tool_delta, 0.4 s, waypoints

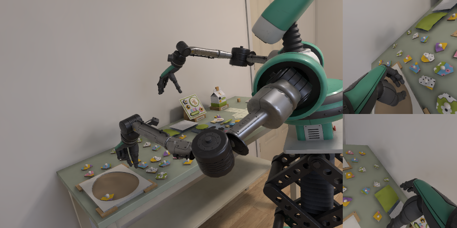R -47 232 1187, 0 100 0, -87 0 50, 96, tips 15 -12 123, 21 106 124, 4 106 125, -13 107 122, -28 104 102. L -226 435 865, 0 100 -1, 56 -1 -83, 16, tips 15 -31 124, 24 -62 125, 6 -63 125, -10 -40 66, -21 -39 59. Base. Camera 1354, -5 28 96, 99 17 0

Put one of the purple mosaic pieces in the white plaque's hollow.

R501500500 L614456498501501559501t500500500i500500500m500501500r500500500l499500500
